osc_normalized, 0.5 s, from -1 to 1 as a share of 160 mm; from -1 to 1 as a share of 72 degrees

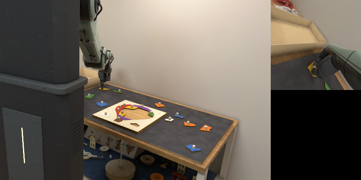R 815 285 36, 0 0 -100, 92 40 0, 0, tips 19 42 148, 22 69 150, 8 52 85, -13 48 76. Base. Camera -655 -477 579, 89 32 -32, 36 -93 8

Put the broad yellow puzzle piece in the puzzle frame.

[0.002, 0.001, 0.166, 0.000, 0.000, 0.000, 1.00, 0.000, 0.000, 0.000, 0.000, 0.000, 0.000, 0.007, 0.002, -0.029, 0.000, 0.003, -0.018, 0.000, 0.000, 0.000]
